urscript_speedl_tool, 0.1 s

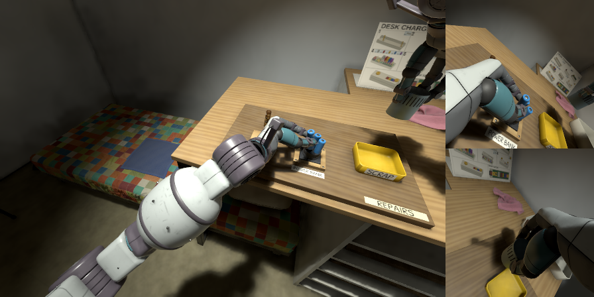R 488 225 442, -1 100 -1, 98 1 21, 48, tips 22 24 153, 31 92 155, 6 93 154. L 234 332 394, 95 31 9, 11 -6 -99, 3, tips 21 -42 153, 24 -73 155, 9 -56 78. Base. Camera 435, 0 69 73, 100 0 0

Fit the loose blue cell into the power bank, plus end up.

speedl(in_tool([0.000, 0.000, 0.000, 0.00, 0.00, 0.00]), a=5) # right
rq_move(184) # right
set_thumb([0.000, 0.000, 0.000]) # right
set_index([0.000, 0.000, 0.000]) # right
set_middle([0.000, 0.000, 0.000]) # right
speedl(in_tool([-0.027, -0.007, -0.001, -0.05, -0.05, -0.02]), a=5) # left
rq_move(255) # left
set_thumb([0.000, 0.000, 0.000]) # left
set_index([0.000, 0.000, 0.000]) # left
set_middle([0.000, 0.000, 0.000]) # left
set_base([0.000, 0.000, 0.00])
